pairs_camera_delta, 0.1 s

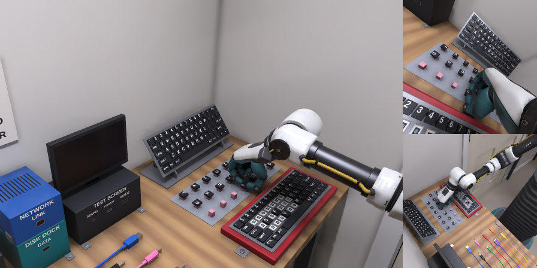R 105 128 901, -5 87 49, -76 -36 54, 5, tips 17 32 107, 18 59 109, 7 43 74, -10 40 66, -21 39 60. Base. Camera 1360, 5 -87 -49

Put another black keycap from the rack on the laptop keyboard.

position x=+1 y=+0 z=+0 rotation rx=+0.0 ry=+0.1 rz=+0.1 grip=-2 thumb thumb_x=+0 thumb_y=+0 thumb_z=-2 index index_x=+0 index_y=-1 index_z=-2 middle middle_x=+0 middle_y=+0 middle_z=+0 ring ring_x=+0 ring_y=+0 ring_z=+0 little little_x=+0 little_y=+0 little_z=+0 | base forward=+0 left=+0 turn_left=+0.0
